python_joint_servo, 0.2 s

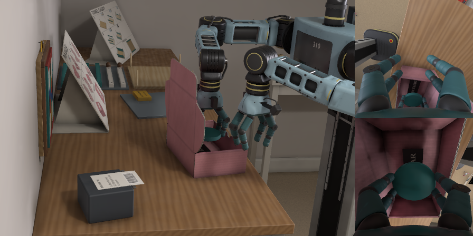R joints 91 12 -96 85 -88 85 74, 460 18 88, 0 -1 -100, -100 1 0, 75, tips 19 -45 131, 19 47 131, -19 46 131, -19 -45 131. L joints 75 60 -67 117 -93 102 66, 422 233 141, 0 0 -100, 98 18 0, 50, tips 19 33 131, 19 -33 131, -19 -33 131, -19 34 131. Torso joints 664. Base. Camera 1061 1380 661, -33 -88 -34, -94 33 6
right.servo_j([1.595, 0.203, -1.669, 1.485, -1.540, 1.486, 1.287])
right.gripper.move(0.075)
right.move_thumb(0.019, -0.045, 0.131)
right.move_index(0.019, 0.047, 0.131)
right.move_middle(-0.019, 0.046, 0.131)
right.move_ring(-0.019, -0.045, 0.131)
left.servo_j([1.305, 1.050, -1.171, 2.049, -1.618, 1.779, 1.145])
left.gripper.move(0.050)
left.move_thumb(0.019, 0.033, 0.131)
left.move_index(0.019, -0.033, 0.131)
left.move_middle(-0.019, -0.033, 0.131)
left.move_ring(-0.019, 0.034, 0.131)
torso.move(0.664)
base.move(0.000, 0.000, 0.000)

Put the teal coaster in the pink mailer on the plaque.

right.servo_j([1.535, 0.183, -1.711, 1.450, -1.591, 1.420, 1.270])
right.gripper.move(0.061)
right.move_thumb(0.019, -0.030, 0.130)
right.move_index(0.019, 0.024, 0.130)
right.move_middle(-0.019, 0.025, 0.130)
right.move_ring(-0.019, -0.026, 0.130)
left.servo_j([1.305, 1.050, -1.171, 2.050, -1.618, 1.778, 1.145])
base.move(0.000, 0.000, 0.001)
